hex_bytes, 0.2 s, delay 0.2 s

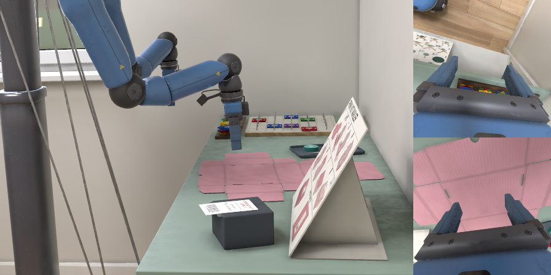R 71 413 1945, 6 100 3, 1 -3 100, 88. L -146 374 2560, 4 100 3, 1 -3 100, 94. Base. Camera 517, -1 20 98, 100 4 0

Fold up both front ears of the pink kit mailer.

8F25BD8518027F87FD31071D59987A84A7CE7F620A800800800
